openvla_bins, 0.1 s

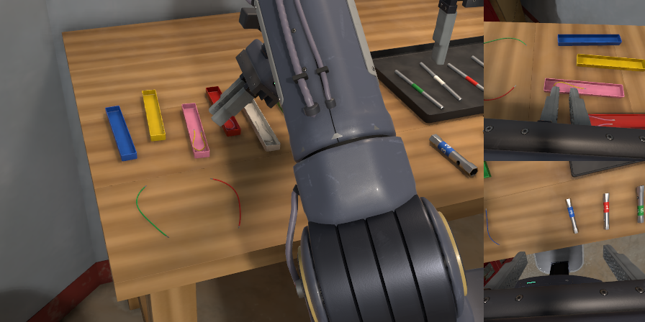R 325 -151 778, -2 80 60, 98 -11 18, 110. L -36 -76 908, -71 64 29, -22 -60 77, 14. Camera 546, 2 -80 -60

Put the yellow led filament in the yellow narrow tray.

128 128 128 128 128 128 255 131 131 126 128 128 128 32
